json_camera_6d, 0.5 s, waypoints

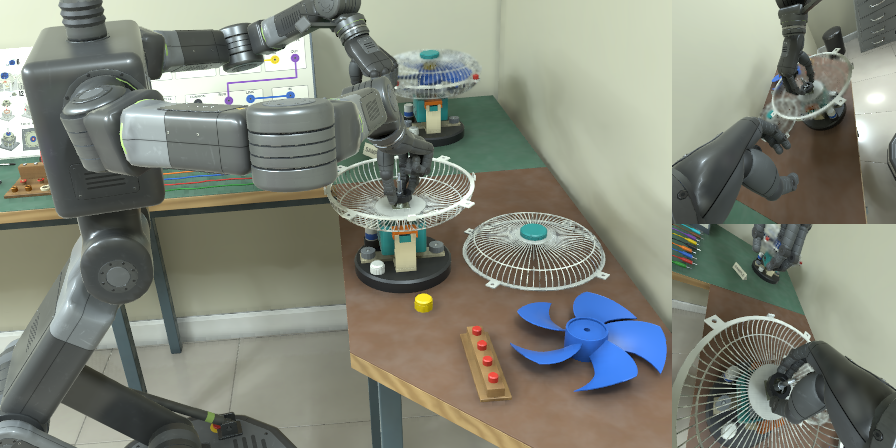R 111 -58 1226, 8 87 48, 55 -45 71, 33, tips 15 22 124, 23 70 125, 7 69 125, -10 43 56, -22 42 51. L 70 -228 1399, 8 88 46, -60 -33 73, 37, tips 15 -21 124, 24 -72 125, 6 -73 125, -10 -40 66, -21 -39 60. Camera 688, -7 -88 -47
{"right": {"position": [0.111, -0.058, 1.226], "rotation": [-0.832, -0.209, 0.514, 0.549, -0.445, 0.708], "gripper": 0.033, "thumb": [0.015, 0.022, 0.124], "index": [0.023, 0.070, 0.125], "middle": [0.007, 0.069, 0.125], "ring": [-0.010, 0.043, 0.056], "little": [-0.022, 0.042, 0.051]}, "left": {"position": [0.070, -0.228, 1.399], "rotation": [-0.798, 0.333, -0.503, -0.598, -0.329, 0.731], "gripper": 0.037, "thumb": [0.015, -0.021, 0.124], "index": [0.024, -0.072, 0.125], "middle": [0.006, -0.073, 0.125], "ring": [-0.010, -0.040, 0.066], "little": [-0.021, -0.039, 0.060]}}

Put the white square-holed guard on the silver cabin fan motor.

{"right": {"position": [0.112, -0.052, 1.229], "rotation": [-0.832, -0.209, 0.514, 0.549, -0.445, 0.708], "gripper": 0.018, "thumb": [0.017, 0.038, 0.120], "index": [0.022, 0.062, 0.123], "middle": [0.006, 0.063, 0.123], "ring": [-0.010, 0.044, 0.055], "little": [-0.021, 0.042, 0.051]}, "left": {"position": [0.070, -0.229, 1.399], "rotation": [-0.798, 0.335, -0.502, -0.598, -0.336, 0.727], "gripper": 0.037, "thumb": [0.015, -0.020, 0.124], "index": [0.023, -0.071, 0.125], "middle": [0.006, -0.073, 0.125], "ring": [-0.010, -0.040, 0.066], "little": [-0.021, -0.039, 0.060]}}
